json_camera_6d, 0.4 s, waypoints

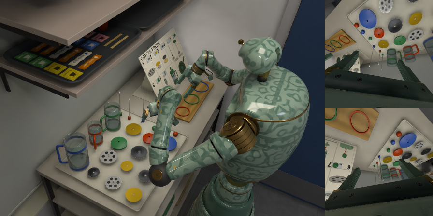R 104 -101 1536, -55 69 47, 22 66 -72, 110. L -25 30 1307, -26 33 91, -92 21 -34, 110. Base. Camera 1165, 6 -75 -66
{"right": {"position": [0.104, -0.101, 1.536], "rotation": [0.808, 0.286, 0.516, 0.223, 0.661, -0.716], "gripper": 0.110}, "left": {"position": [-0.025, 0.030, 1.307], "rotation": [0.301, 0.919, -0.254, -0.919, 0.208, -0.336], "gripper": 0.110}, "base": [0.000, 0.000, 0.000]}

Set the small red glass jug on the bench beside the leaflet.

{"right": {"position": [0.104, -0.101, 1.536], "rotation": [0.808, 0.286, 0.515, 0.223, 0.661, -0.717], "gripper": 0.110}, "left": {"position": [-0.051, 0.033, 1.315], "rotation": [0.303, 0.925, -0.229, -0.916, 0.217, -0.339], "gripper": 0.079}, "base": [0.000, 0.000, 0.000]}
